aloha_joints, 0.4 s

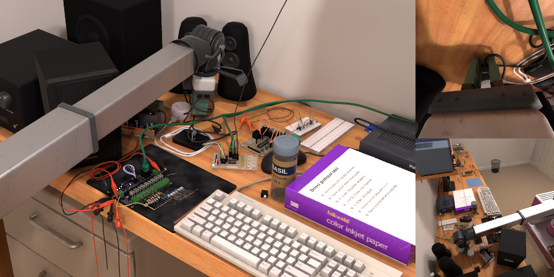R joints 85 92 346 333 4 -96 -130, 65 -1200 772, 6 8 -99, -72 70 1, 19. Camera -924 -2 1661, 53 -66 -53, -78 -63 1
[1.477, 1.601, 0.346, 0.333, 0.070, -1.673, -2.269, 0.20]

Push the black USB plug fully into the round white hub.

[1.479, 1.595, 0.347, 0.334, 0.070, -1.667, -2.271, 0.20]
